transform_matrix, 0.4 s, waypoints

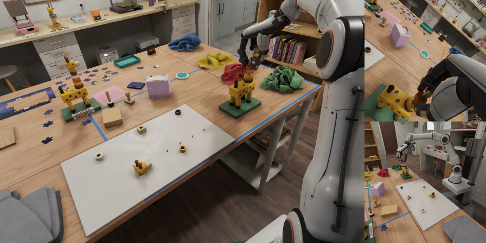R 625 -357 207, 4 1 -100, 98 19 4, 25, tips 22 41 177, 34 88 179, 9 86 178, -15 61 79, -31 60 72. Base. Camera 36 286 586, 69 -36 -63, -50 -86 -7
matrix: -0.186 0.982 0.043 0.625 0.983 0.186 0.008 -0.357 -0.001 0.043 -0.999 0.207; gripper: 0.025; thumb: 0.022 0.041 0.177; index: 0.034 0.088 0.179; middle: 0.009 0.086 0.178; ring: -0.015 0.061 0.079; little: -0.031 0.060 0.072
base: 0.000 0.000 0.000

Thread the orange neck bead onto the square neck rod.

matrix: -0.187 0.981 0.045 0.625 0.982 0.187 0.006 -0.357 -0.003 0.045 -0.999 0.178; gripper: 0.009; thumb: 0.024 0.057 0.173; index: 0.032 0.077 0.176; middle: 0.008 0.080 0.175; ring: -0.015 0.062 0.079; little: -0.030 0.059 0.072
